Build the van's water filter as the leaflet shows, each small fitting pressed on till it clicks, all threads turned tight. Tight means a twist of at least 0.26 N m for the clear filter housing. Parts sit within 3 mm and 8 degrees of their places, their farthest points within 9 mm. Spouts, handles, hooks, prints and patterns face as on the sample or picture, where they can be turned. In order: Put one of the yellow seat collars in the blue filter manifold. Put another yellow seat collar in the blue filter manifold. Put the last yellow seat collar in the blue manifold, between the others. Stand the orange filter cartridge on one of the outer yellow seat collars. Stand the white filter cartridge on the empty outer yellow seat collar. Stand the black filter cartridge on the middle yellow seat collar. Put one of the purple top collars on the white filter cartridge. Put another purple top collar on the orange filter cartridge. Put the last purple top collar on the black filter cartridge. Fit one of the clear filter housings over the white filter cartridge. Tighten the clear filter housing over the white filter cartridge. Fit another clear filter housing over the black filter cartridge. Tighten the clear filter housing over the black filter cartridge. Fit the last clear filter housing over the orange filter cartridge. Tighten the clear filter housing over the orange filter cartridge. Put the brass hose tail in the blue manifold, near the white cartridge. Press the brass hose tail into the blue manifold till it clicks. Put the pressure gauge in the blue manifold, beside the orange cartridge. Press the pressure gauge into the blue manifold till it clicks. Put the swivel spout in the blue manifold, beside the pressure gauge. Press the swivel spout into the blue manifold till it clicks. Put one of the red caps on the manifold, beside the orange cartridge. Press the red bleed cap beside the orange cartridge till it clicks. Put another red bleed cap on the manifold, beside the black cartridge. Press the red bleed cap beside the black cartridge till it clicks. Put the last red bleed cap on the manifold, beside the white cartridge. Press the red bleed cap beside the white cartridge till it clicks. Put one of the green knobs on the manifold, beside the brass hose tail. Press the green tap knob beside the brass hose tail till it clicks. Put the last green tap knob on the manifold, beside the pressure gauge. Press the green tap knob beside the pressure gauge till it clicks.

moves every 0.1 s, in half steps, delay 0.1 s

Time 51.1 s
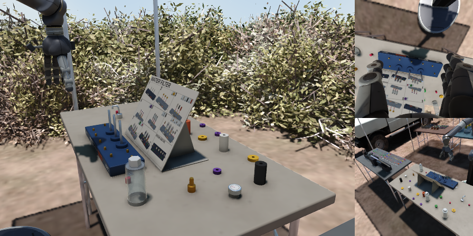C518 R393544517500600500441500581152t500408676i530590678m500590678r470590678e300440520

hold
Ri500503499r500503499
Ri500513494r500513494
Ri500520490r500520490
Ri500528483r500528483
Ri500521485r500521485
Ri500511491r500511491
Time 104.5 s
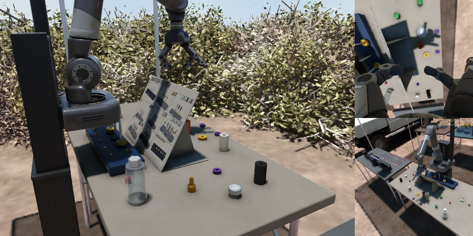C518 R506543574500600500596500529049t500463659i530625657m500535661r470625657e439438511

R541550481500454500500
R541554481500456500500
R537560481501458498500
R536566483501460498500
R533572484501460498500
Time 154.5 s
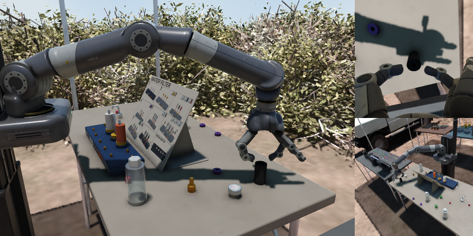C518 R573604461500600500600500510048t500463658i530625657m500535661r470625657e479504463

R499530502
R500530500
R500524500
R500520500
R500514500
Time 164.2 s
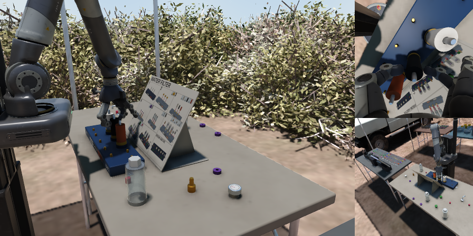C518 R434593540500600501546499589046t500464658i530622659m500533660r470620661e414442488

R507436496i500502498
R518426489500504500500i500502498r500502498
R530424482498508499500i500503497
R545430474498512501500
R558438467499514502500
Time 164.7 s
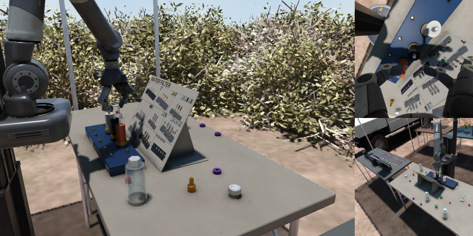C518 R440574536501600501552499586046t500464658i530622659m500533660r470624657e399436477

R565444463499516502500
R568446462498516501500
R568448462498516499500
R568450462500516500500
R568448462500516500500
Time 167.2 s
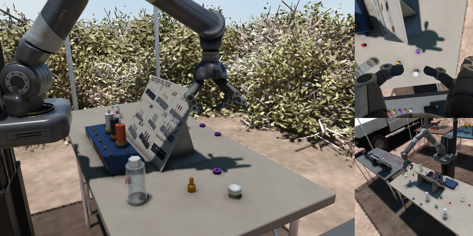C518 R533570483499600500597501524046t500464658i530622659m500533660r470624657e447456469

R526594485501506498500
R515598492
R509600497501502498500
R505604497
R505602497501502498500
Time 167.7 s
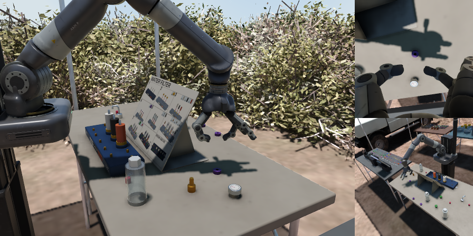C518 R538598480499600500598501520046t500464658i530622659m500533660r470624657e460469469

R505592497
R502576499
R500554500e520530496
R500534500e512518493
R501514498
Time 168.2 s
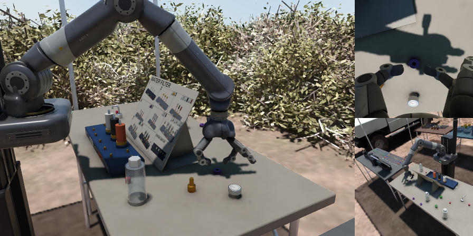C518 R539616479500600500598500519046t500464658i530622659m500533660r470624657e468479469

R500504500
hold
hold
R500510500t500503500i500502498m500497500
R500520500t500502500m500494498r500498502
R499526502m500498500r500501500
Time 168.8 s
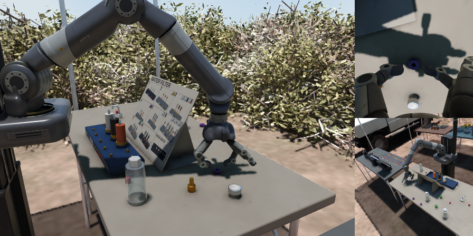C518 R539619479500600500598500519043t500465658i530622660m500532660r470624657e469481468

R500524500t500501500i500504496
R500518500
R500512500i500505496
R500506500
Ri500503497
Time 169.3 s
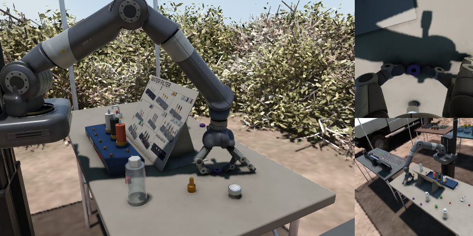C518 R539624480500600500598500519041t500466658i530623658m500530660r470625656e471484469

hold
hold
R500502500t500509500m500492500
R500504500t500513500m500488500
hold
Rt500501499i500498502m500498499r500498501
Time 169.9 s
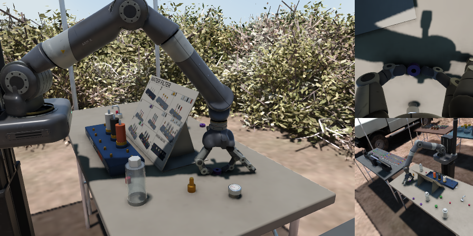C518 R539624480500600500598500519026t500474658i530625657m500524660r470625656e471484469

Rt500501498i500493506m500494497r500495505
Rt500503497i500493506m500491495r500493506
Ri500492506r500492506
R498500499t500507498i500492506m500490496r500492506
R498488499i500492506m500490496r500492506
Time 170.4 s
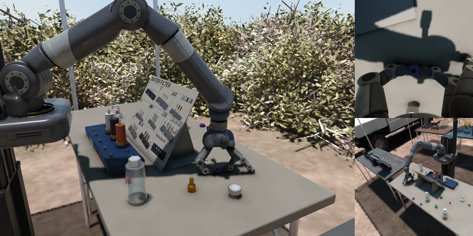C518 R539624480501600500598499519025t500474657i530619662m500522659r470619661e471484469

R498474499i500492506r500492506
R498450501i500492505m500489496r500492505
R497428503i500492505r500492505
R495408503i500492505r500492505
R495398503i500492505r500492505
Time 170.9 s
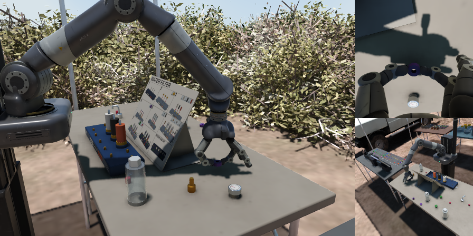C518 R538611480500600500598500519024t500475657i530607670m500522659r470607670e464474469

R494394505499498502500i500492505r500492505
R492394506i500493503r500493504
R491396508500498500500
R487398509500496500500
R479402513499494502500i500498501r500499500
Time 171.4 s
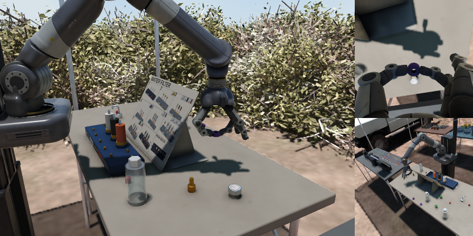C518 R536581481501600500598499521024t500475657i530596675m500522659r470597676e451459469

R473408519499492502500
R465414527499490502500
R455418530499488502500r500498500
R450422533499488502500
R449426537499486502500
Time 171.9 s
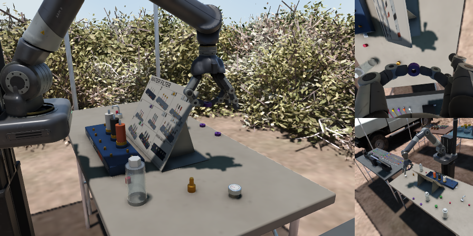C518 R527557488501600500595499530024t500475657i530595676m500522659r470595676e435448470

R444438540499486502500
R442452541499484502500
R434466545499482502500
R431476550499482502500
R429484550499482502500
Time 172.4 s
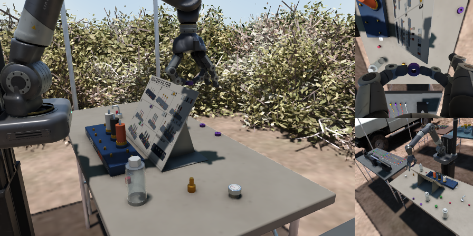C518 R510543499501600500590500544024t500475657i530595676m500522659r470594676e419441472

R428488551502480501500
R429490550502480501500
R429494549499480502500
R428502551499482502500
R428508551499482502500
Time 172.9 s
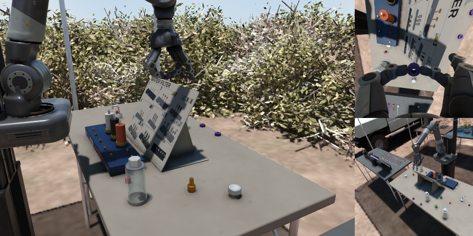C518 R490540514501600500580500560024t500475657i530595676m500522659r470594676e405437473

R429514550499480502500
R429522549502480501500
R431530548502482501500
R432534546500482500500
R434540547499482502500
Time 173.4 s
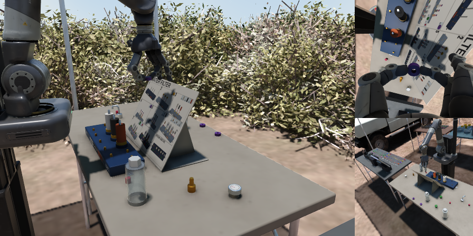C518 R470546527501600500567500574024t500475657i530595676m500522659r470594676e397436474

R434544545501482502500
R436546545502482501500
R434548545500484500500
R434550545500484500500
R437550544502482501500
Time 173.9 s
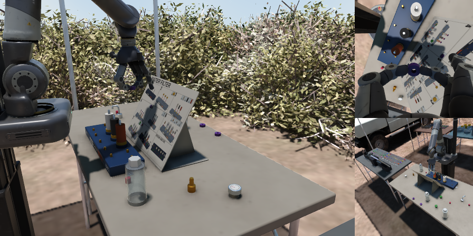C518 R452559540500600499554500584024t500475657i530595676m500522659r470594676e399436477

R437548544502482501500
R437548544502482501500
R436548545502482501500
R437548544500484500500
R442544539500486500500
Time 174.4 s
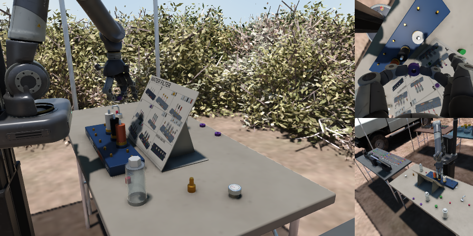C518 R434573553500600500539500592024t500475657i530595676m500522659r470594676e406439485

R452536534502486501500
R466524523502490501500
R479514515502494501500
R489506507
hold
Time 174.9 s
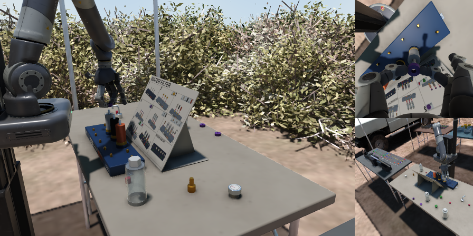C518 R424580560500600500530500595024t500475657i530595676m500522659r470594676e410441492

hold
hold
hold
R500510500
R498518499
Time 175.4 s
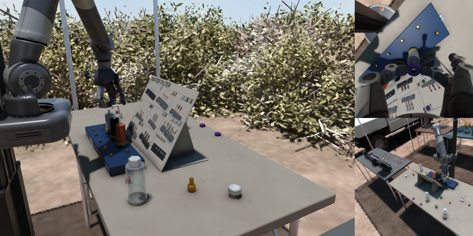C518 R424581560500600500530500595024t500475657i530595676m500522659r470594676e410441492

R498518499
R500516500e515508507
R501516498
R501518498
R500518500
